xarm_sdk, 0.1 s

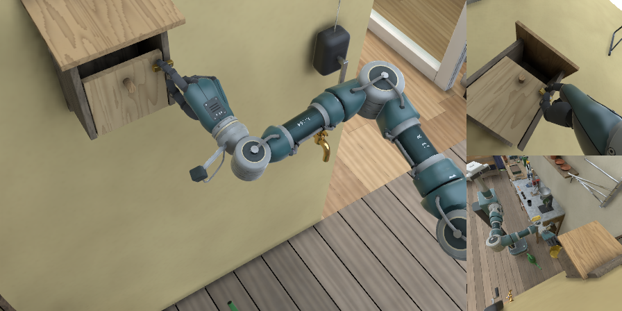R 390 -707 1462, 10 -92 -37, 8 -36 93, 0, tips 33 78 95, 28 115 119, 5 40 64, -10 38 58, -22 37 54. Camera 723 51 2320, -32 -51 -80, -85 53 0
arm.set_servo_cartesian([390.0, -707.3, 1462.0, 111.6, 1.9, 7.2])
arm.set_gripper_position(0)
arm.move_thumb(32.9, 78.2, 94.5)
arm.move_index(28.1, 115.0, 118.8)
arm.move_middle(5.4, 40.3, 64.1)
arm.move_ring(-9.8, 37.8, 58.4)
arm.move_little(-22.1, 37.1, 54.2)

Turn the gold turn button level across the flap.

arm.set_servo_cartesian([393.6, -707.3, 1455.2, 111.9, 2.6, 7.5])
arm.move_index(31.2, 110.3, 120.7)
arm.move_middle(5.3, 40.4, 64.3)
arm.move_ring(-9.9, 37.9, 58.3)
arm.move_little(-21.9, 37.2, 54.1)
